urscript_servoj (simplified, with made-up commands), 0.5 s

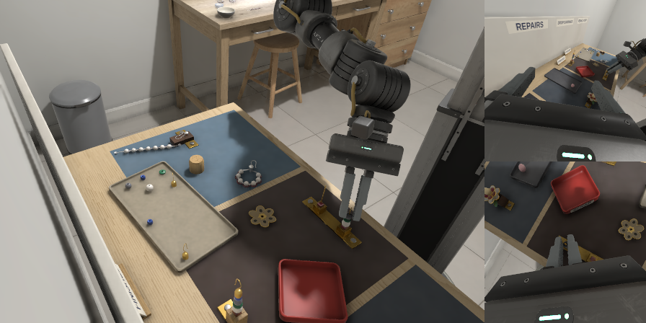R joints 4 29 -57 114 11 -61 -150, 402 -112 57, 56 25 -79, 40 -92 0, 11. L joints 67 46 -118 64 28 51 -107, 604 259 214, 24 -94 -24, -97 -23 -7, 110. Torso joints 945. Base. Camera 842 -10 507, -61 -46 -65, -63 77 4
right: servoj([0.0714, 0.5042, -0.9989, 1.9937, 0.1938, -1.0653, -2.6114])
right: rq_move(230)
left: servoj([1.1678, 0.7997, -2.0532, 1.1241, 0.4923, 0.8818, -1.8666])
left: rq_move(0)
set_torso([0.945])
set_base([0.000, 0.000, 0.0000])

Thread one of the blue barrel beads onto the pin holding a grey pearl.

right: servoj([0.0721, 0.5075, -0.9935, 1.9934, 0.1752, -1.0618, -2.6000])
right: rq_move(196)
set_base([0.000, 0.000, -0.0004])
